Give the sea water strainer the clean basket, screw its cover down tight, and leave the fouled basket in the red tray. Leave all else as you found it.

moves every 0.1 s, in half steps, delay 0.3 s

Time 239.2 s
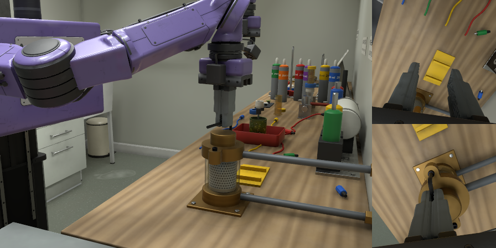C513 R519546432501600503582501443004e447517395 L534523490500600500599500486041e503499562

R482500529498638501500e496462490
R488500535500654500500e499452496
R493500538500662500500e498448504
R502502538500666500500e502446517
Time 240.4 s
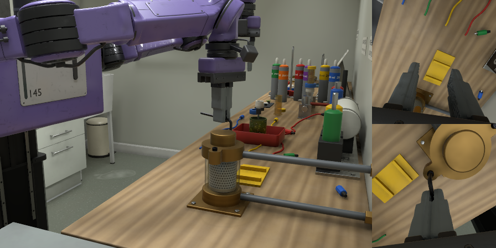C513 R520546443501600497417499444004e448500400 L534523490500600500599500486041e503499562

R537500484499666498500
R531500475499668498500
R525500471499668498500
R517500464499668498500
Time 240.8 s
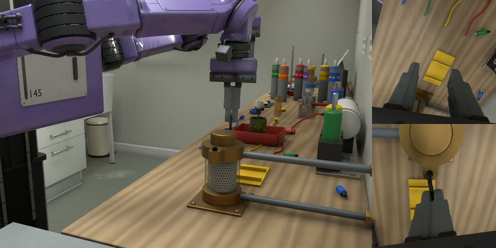C513 R525546444498600498404499526004e450497410 L534523490500600500599500486041e503499562

R510500462497666500500e500498503
R500500460497666500500e496490480
R493500461498666501500e491480465
R484500463498666501500e485466452
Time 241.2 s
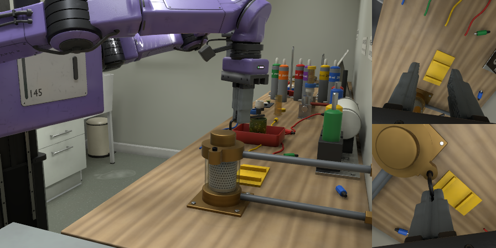C513 R530546440497600500458499591004e450497417 L534523490500600500599500486041e503499562

R477500467498664501500e479456449
R473500475500646503500
R474500483500620503500
R481492490500580503500
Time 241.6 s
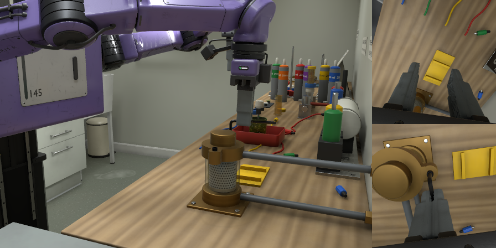C513 R530547434498600501542500591004e449494413 L534523490500600500599500486041e503499562

R489486496498542501500
R498484501500498500500
R507488505500462500500
R515494511500418500500
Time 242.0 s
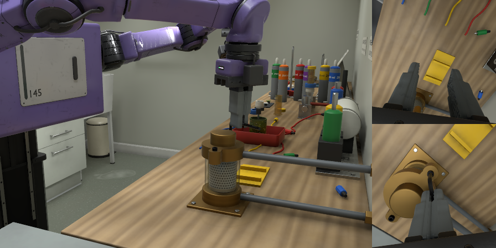C513 R526547431499600502590500544004e446488407 L534523490500600500599500486041e503499562

R522498516500384500500
R521500524500358500500e522548544
R518502530500348500500e521548548
R510502533500342500500e516540542
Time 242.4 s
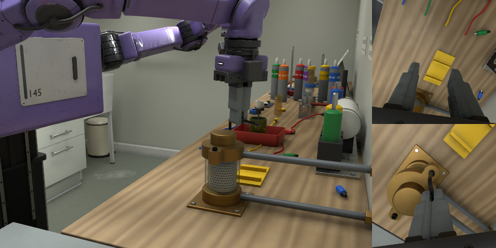C513 R527545431498600502585500553004e447488409 L534523490500600500599500486041e503499562

R505500536500342500500
R498500534500340500500
R491500535500340500500
R484500533500340500500
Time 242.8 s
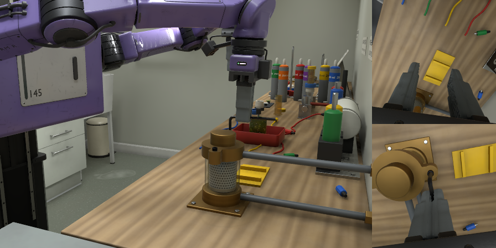C513 R530545435497600501527500596004e450495415 L534523490500600500599500486041e503499562

R477500528500340500500e497496463
R472498522501340502500e492500451
R466498516501340502500e493504443
R465498509501340502500e491512438
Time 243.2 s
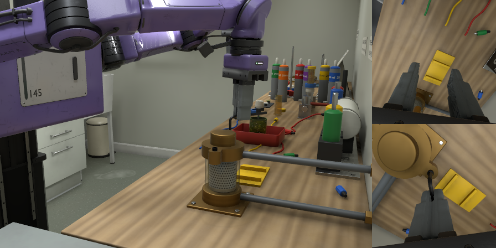C513 R529545441498600498447500585004e450496417 L534523490500600500599500486041e503499562

R464498502503342500500e490518434
R464498495502342499500e492528433
R465500488502340499500
R469500479500340500500
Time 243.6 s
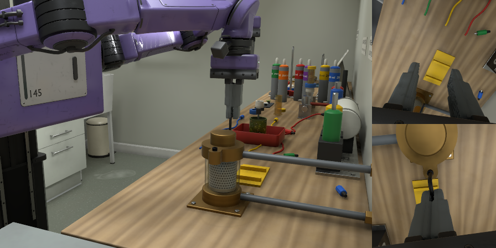C513 R524545444499600497402500518004e449496409 L534523490500600500599500486041e503499562

R473500475500340500500e491544450
R479500470500340500500e492548457
R485500465500340500500e491556463
R494500463500340500500e493556474
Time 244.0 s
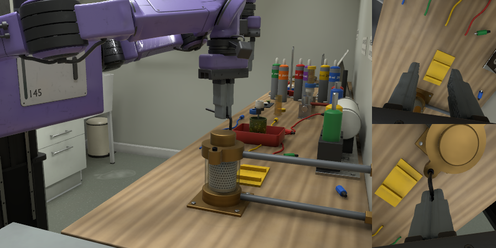C513 R519545443502600498420500440004e448500399 L534523490500600500599500486041e503499562

R500500463500340500500e498552486
R508500464500340500500e503548500
R514502467500346500500e502548509
R515502474500370500500
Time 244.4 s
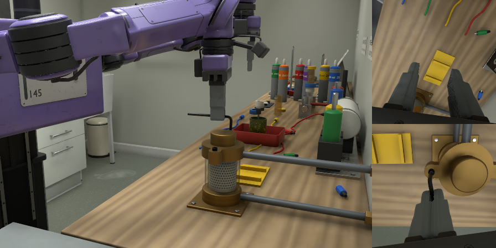C513 R517545438502600500490500400004e446508393 L534523490500600500599500486041e503499562

R514504483500402500500
R509506489500440500500
R505506496
R502508499
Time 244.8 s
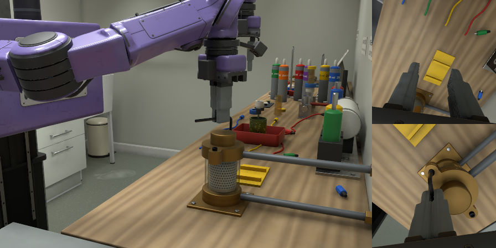C513 R518545433502600502564501424004e447515394 L534523490500600500599500486041e503499562

R500510500
hold
hold
hold
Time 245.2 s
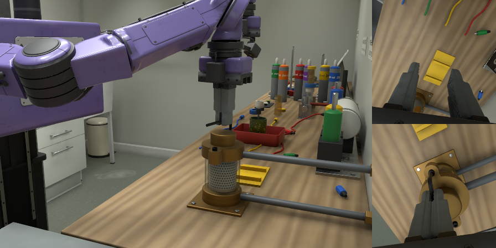C513 R519546432501600502582501443004e447517395 L534523490500600500599500486041e503499562

hold
R494500505500534500500
R488500511500570500500e495486486
R483500520500612500500e496474483
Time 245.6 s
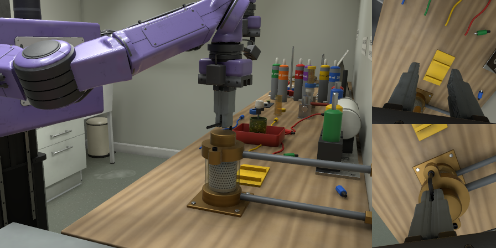C513 R519546432501600502582501443004e447517395 L534523490500600500599500486041e503499562

R482500529500638500500e494466487
R488500535500654500500e499454496
R494498539501662502500e502450509
R504500541500666500500e508444525
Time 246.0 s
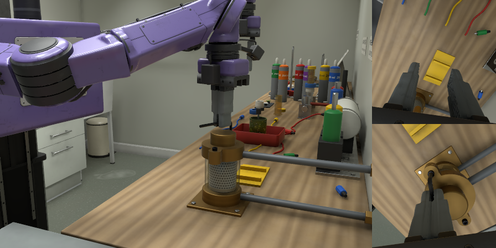C513 R518547433502600502564500423004e447516393 L534523490500600500599500486041e503499562

R513500542500668500500e509442537
R523500538500668500500e510448547
R532500533502666499500e510452555
R534500526502646499500e510466555
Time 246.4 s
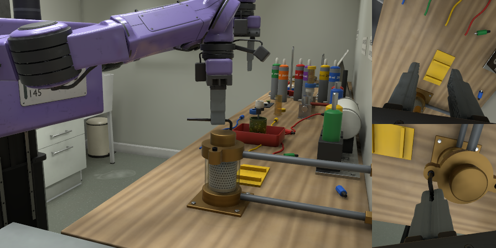C513 R517547438502600500489500401004e447509394 L534523490500600500599500486041e503499562

R531500518500618497500e510476547
R525498510500578497500
hold
R514498504503522497500
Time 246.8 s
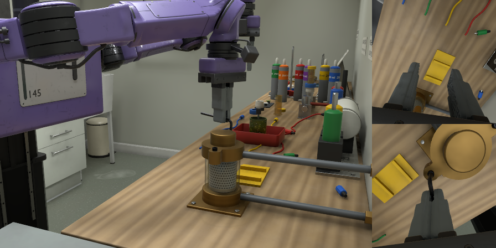C513 R520547443500600497418499442004e448501401 L534523490500600500599500486041e503499562

R511498504
hold
hold
R517498504502530499500
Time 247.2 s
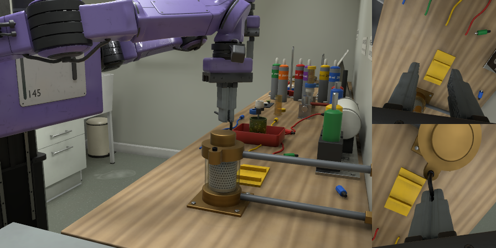C513 R522547444500600497404499471004e449499405 L533523490500600500599500486041e503499562

R524498503502558499500
R531498499502588499500
R536498495500606497500
R538498488500616497500e504496544
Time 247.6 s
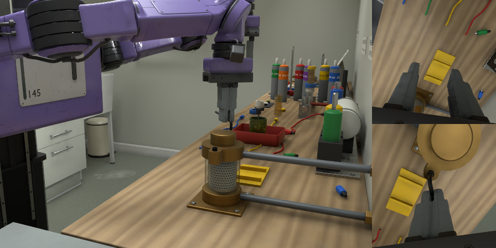C513 R522547444500600497403499474004e449499406 L533523490500600500599500486041e503499562

R538498483499618496500e504504541
R534498478499610496500
R530498477499594496500
R524498479499568496500
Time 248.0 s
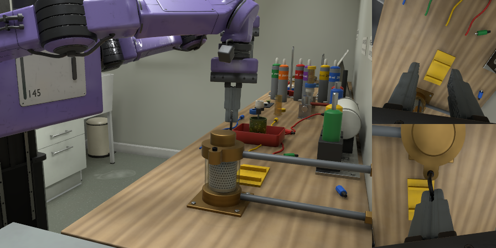C513 R525547444497600497402498520004e450498412 L533523490500600500599500486041e503499562

hold
hold
hold
hold
